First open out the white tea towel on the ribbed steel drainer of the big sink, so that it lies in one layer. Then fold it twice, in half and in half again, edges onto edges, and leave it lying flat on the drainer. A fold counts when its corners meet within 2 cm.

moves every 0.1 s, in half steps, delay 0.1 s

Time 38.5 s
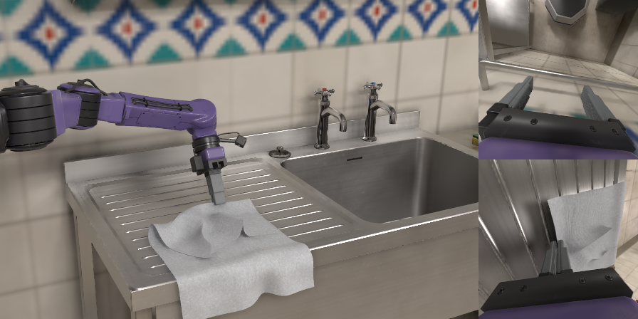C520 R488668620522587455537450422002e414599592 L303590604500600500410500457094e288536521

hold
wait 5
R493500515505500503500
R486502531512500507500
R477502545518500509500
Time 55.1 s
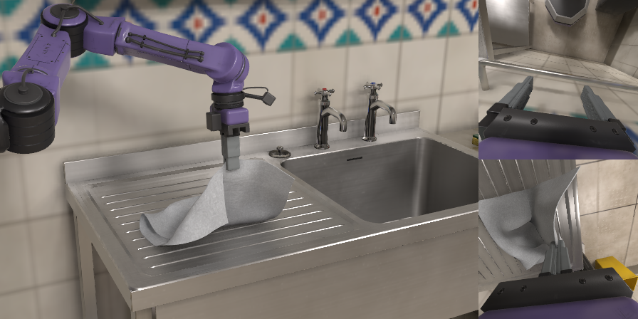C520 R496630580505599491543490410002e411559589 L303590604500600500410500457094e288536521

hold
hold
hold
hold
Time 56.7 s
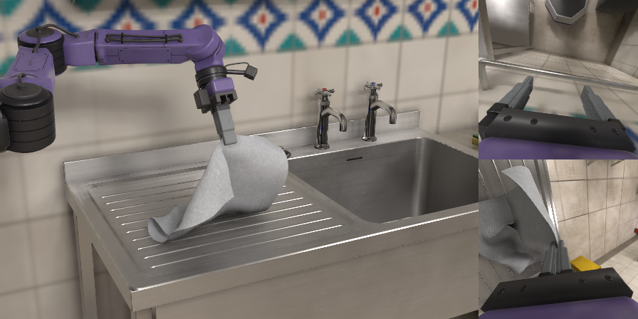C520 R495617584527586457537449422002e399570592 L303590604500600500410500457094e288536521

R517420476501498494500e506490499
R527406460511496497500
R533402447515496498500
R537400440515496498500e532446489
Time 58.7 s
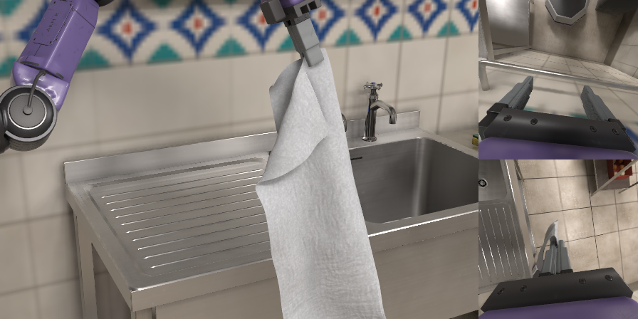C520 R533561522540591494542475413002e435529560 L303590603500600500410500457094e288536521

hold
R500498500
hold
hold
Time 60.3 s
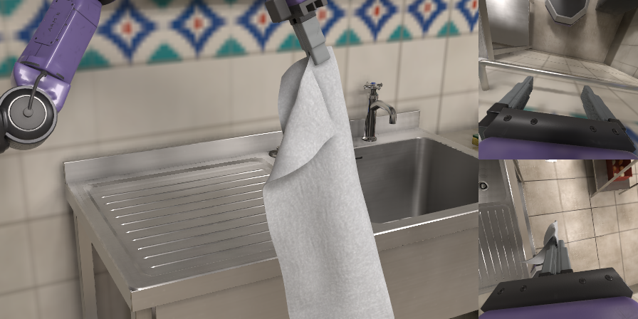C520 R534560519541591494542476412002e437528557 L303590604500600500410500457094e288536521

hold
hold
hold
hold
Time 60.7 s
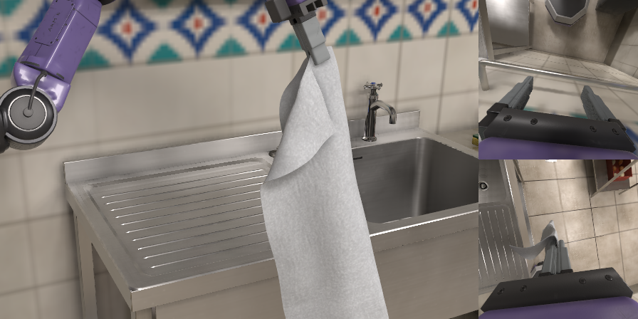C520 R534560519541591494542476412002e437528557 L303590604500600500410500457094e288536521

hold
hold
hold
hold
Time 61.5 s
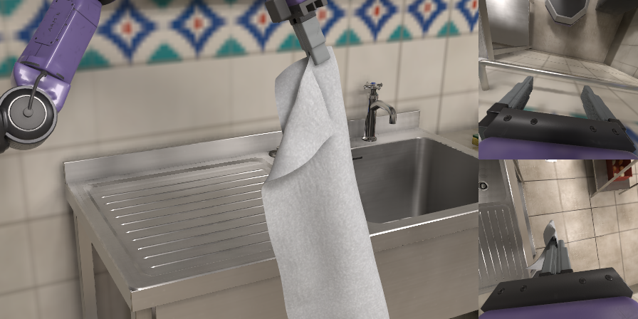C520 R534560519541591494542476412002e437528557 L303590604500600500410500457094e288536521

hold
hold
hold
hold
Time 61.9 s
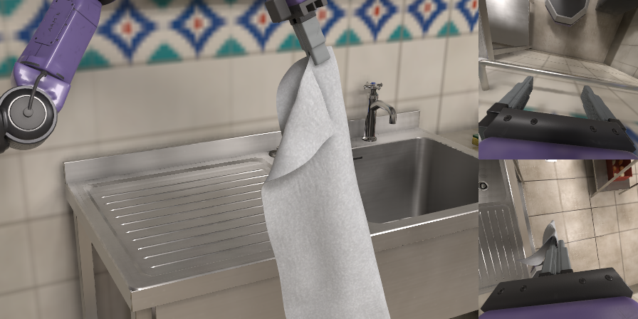C520 R534560519541591494542476412002e437528557 L303590604500600500410500457094e288536521

hold
hold
hold
hold
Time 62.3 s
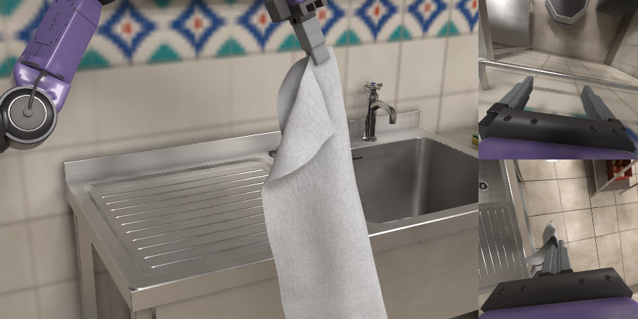C520 R534560519541591494542476412002e437528557 L303590604500600500410500457094e288536521

hold
hold
hold
hold
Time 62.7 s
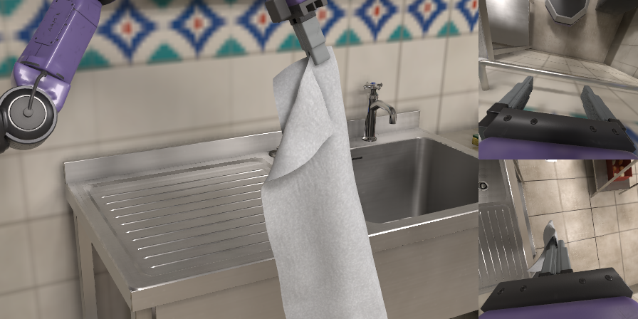C520 R534560519541591494542476412002e437528557 L303590604500600500410500457094e288536521

hold
hold
hold
hold
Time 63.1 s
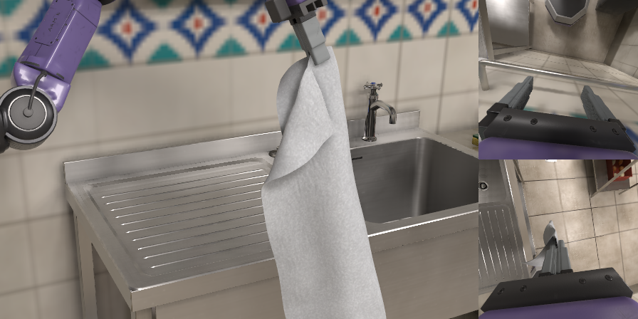C520 R534560519541591494542476412002e437528557 L303590604500600500410500457094e288536521

hold
hold
hold
hold
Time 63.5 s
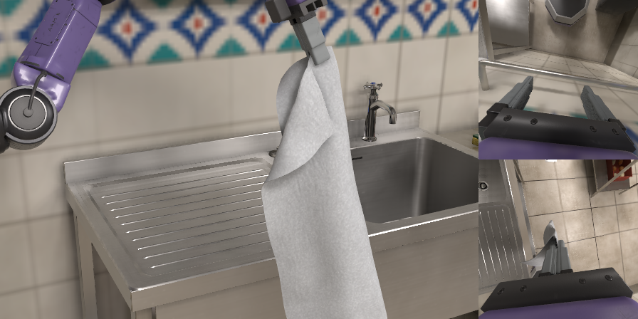C520 R534560519541591494542476412002e437528557 L303590604500600500410500457094e288536521

hold
hold
hold
hold
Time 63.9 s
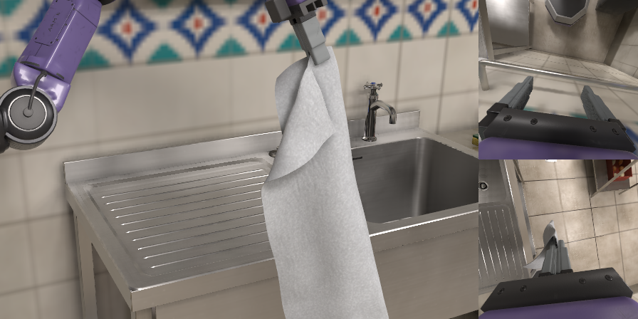C520 R534560519541591494542476412002e437528557 L303590604500600500410500457094e288536521

hold
hold
hold
hold
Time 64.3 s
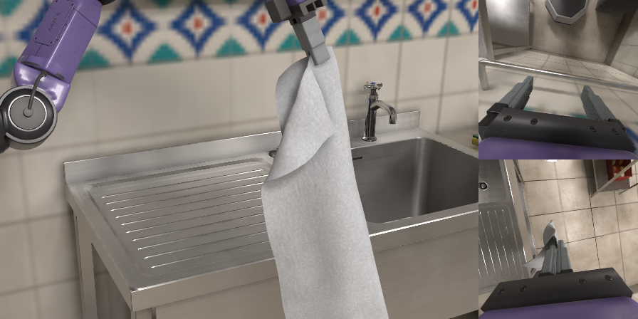C520 R534560519541591494542476412002e437528557 L303590604500600500410500457094e288536521

hold
hold
hold
hold
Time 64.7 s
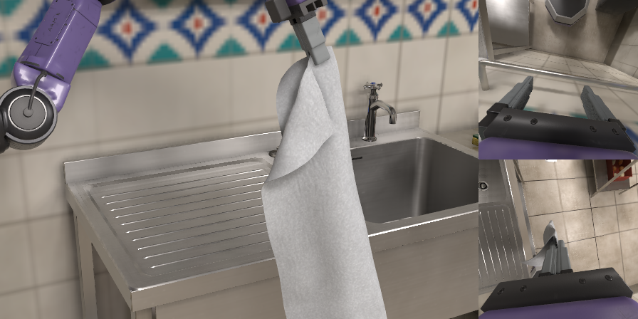C520 R534560519541591494542476412002e437528557 L303590604500600500410500457094e288536521

hold
hold
hold
hold
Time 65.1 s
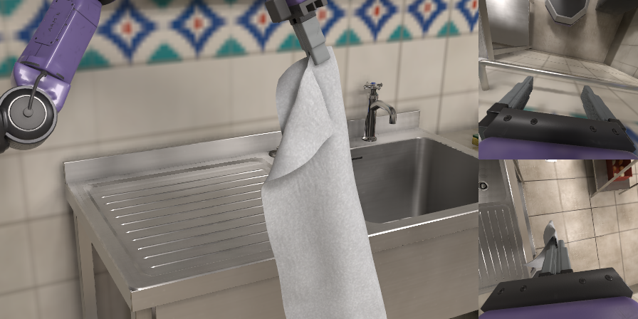C520 R534560519541591494542476412002e437528557 L303590604500600500410500457094e288536521

hold
hold
hold
hold
hold
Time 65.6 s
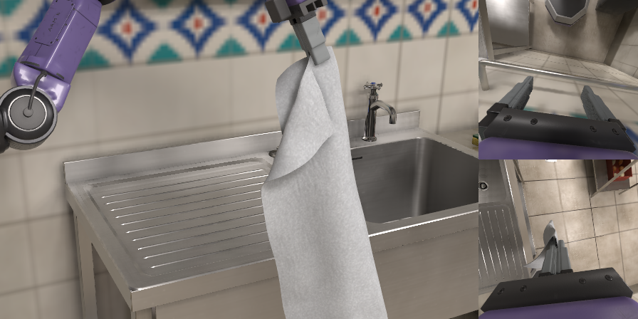C520 R534560519541591494542476412002e437528557 L303590604500600500410500457094e288536521

hold
hold
hold
hold
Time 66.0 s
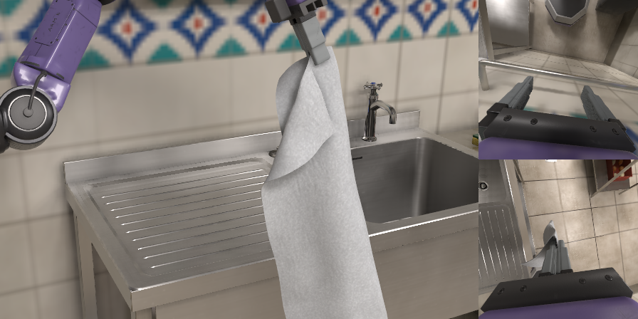C520 R534560519541591494542476412002e437528557 L303590604500600500410500457094e288536521

hold
R498502499502500501500
R493522500505500510500e516510505
R487546502511500521500e528516503
R483572501514500530500e540522499
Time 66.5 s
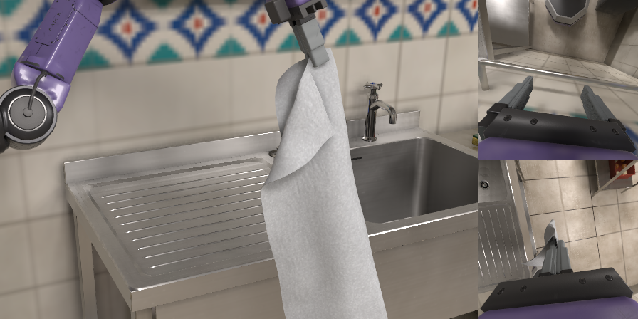C520 R533562519538592496543479412002e437528557 L303590604500600500410500457094e288536521

R480586502517500537500e548526494
R477594502520500540500e558536493
R475594503521500541500e563542494
R472592504521502541500e563546494
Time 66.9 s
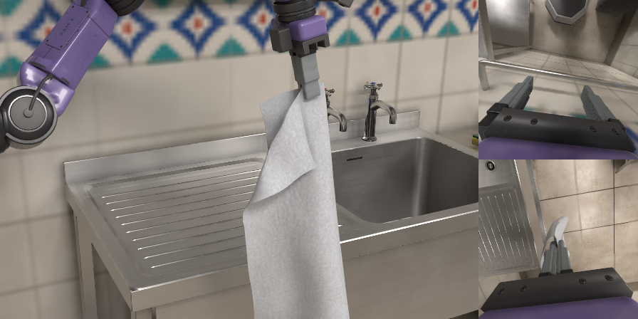C520 R530577520517598506545497411002e445532557 L303590604500600500410500457094e288536521

R472590504520500540500e559548492
R466592505519500538500e554550496
R464596506520498533500e547554503
R454602507519496530500e538560514
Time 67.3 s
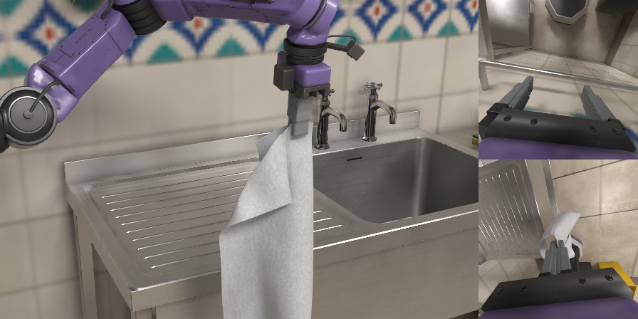C520 R524595521492598519543521412002e458543556 L303590604500600500410500457094e288536521

R448606508519496526500e532560517
R444608508518494525500e527560517
R444608508519496523500e524552510
R444606508518494525500e523552509
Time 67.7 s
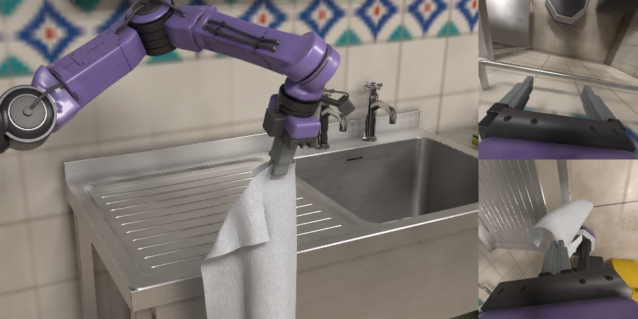C520 R516612522478593528541535416002e462551558 L303590604500600500410500457094e288536521

R446600507517496522500e523544500
R455582505515496518500e518534497
R467560503510498514500
R480534502
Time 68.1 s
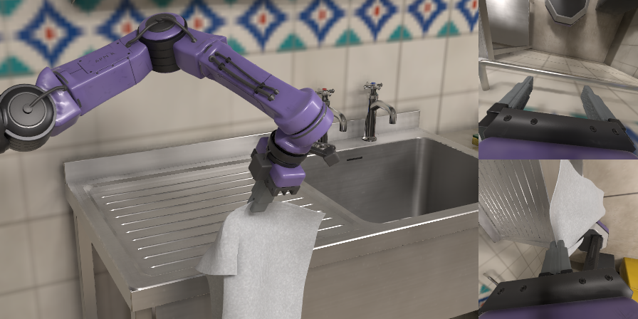C520 R507628523466587536538548421002e466559559 L303590604500600500410500457094e288536521

hold
hold
hold
hold
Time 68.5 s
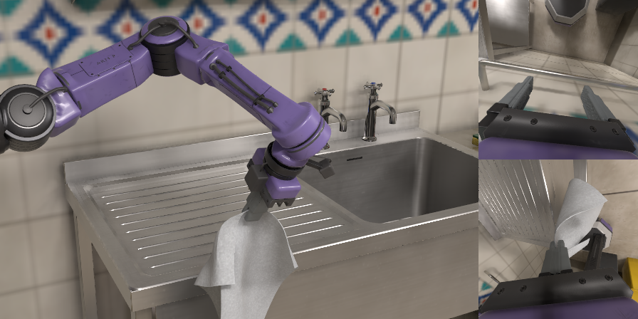C520 R505631524464585537537550422002e467561558 L303590604500600500410500457094e288536521

hold
hold
hold
hold
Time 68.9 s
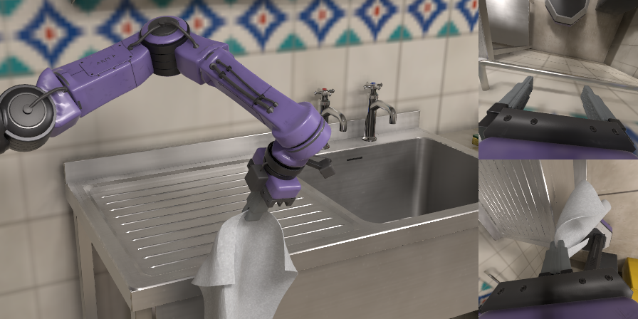C520 R505631524464585537537550422002e467561558 L303590604500600500410500457094e288536521

hold
hold
hold
hold
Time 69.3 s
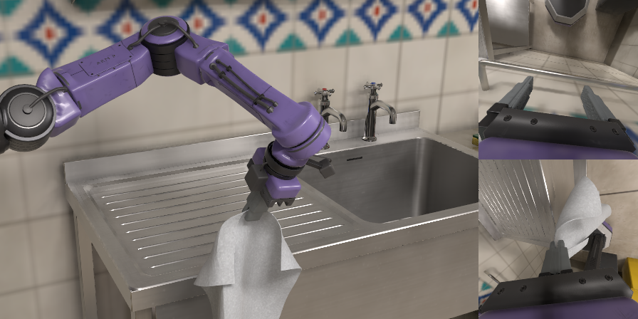C520 R505631524464585537537550422002e467561558 L303590604500600500410500457094e288536521

hold
hold
hold
hold
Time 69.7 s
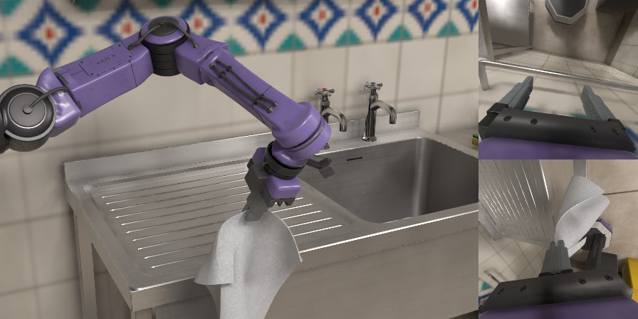C520 R505631524464585537537550422002e467561558 L303590604500600500410500457094e288536521

hold
hold
hold
hold
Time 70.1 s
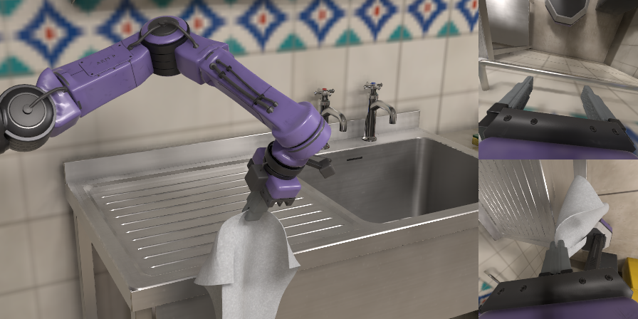C520 R505631524464585537537550422002e467561558 L303590604500600500410500457094e288536521

hold
hold
hold
hold
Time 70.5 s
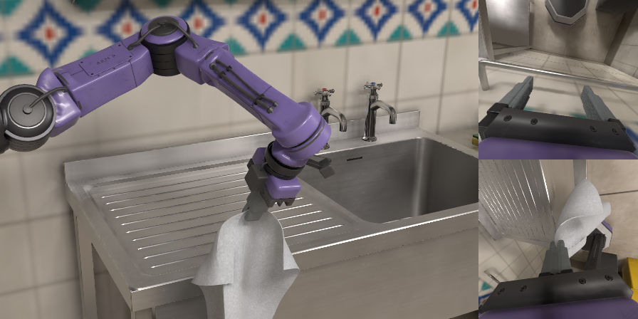C520 R505631524464585537537550422002e467561558 L303590604500600500410500457094e288536521

hold
hold
hold
hold
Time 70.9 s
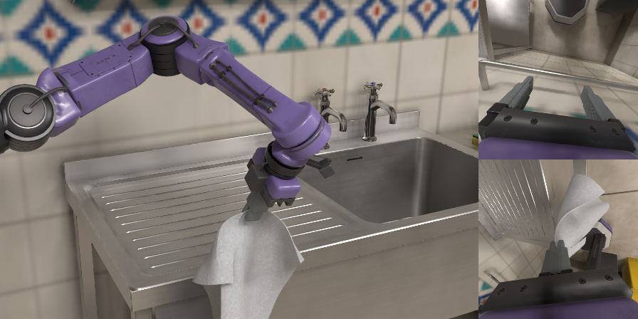C520 R505631524464585537537550422002e467561558 L303590604500600500410500457094e288536521

hold
hold
hold
hold
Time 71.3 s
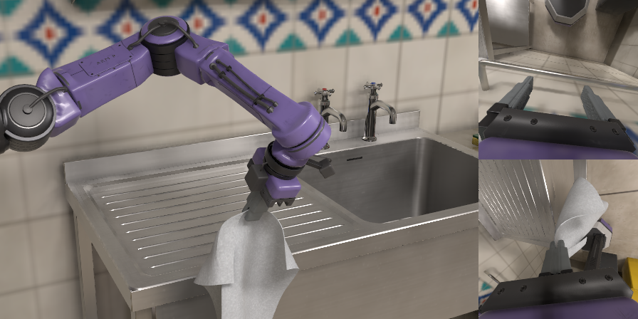C520 R505631524464585537537550422002e467561558 L303590604500600500410500457094e288536521

hold
hold
hold
hold
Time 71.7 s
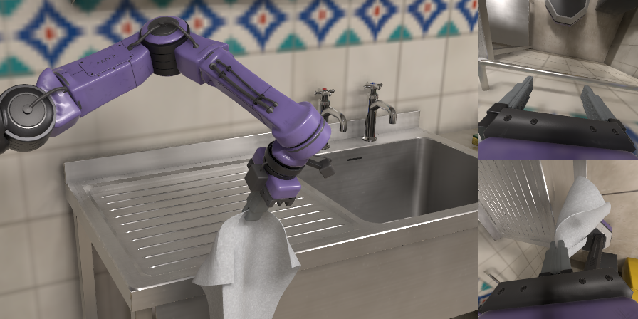C520 R505631524464585537537550422002e467561558 L303590604500600500410500457094e288536521

hold
hold
hold
hold
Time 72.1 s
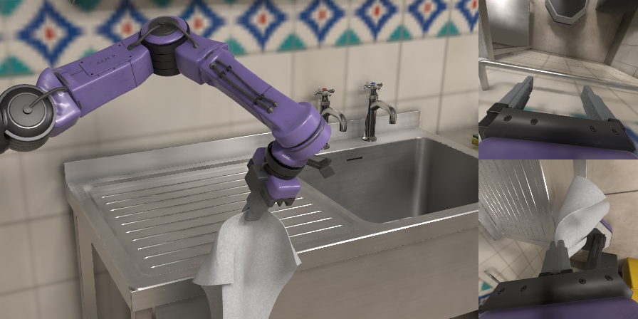C520 R505631524464585537537550422002e467561558 L303590604500600500410500457094e288536521

hold
hold
hold
hold
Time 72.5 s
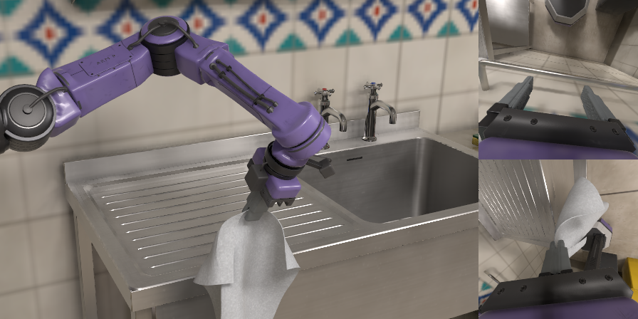C520 R505631524464585537537550422002e467561558 L303590604500600500410500457094e288536521

hold
hold
hold
hold
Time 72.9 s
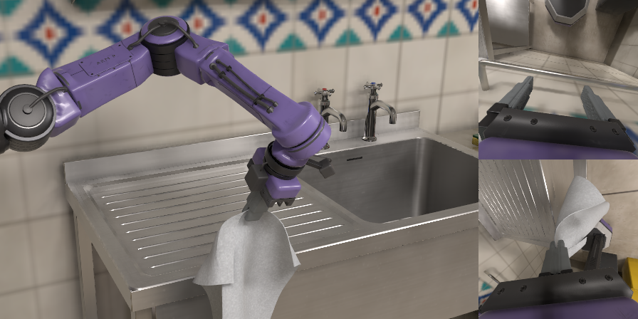C520 R505631524464585537537550422002e467561558 L303590604500600500410500457094e288536521

hold
hold
hold
hold
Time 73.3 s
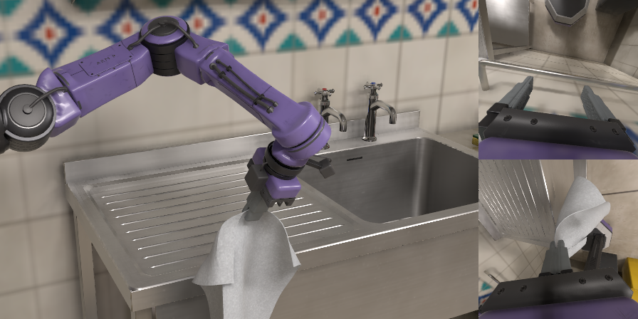C520 R505631524464585537537550422002e467561558 L303590604500600500410500457094e288536521

hold
hold
hold
hold
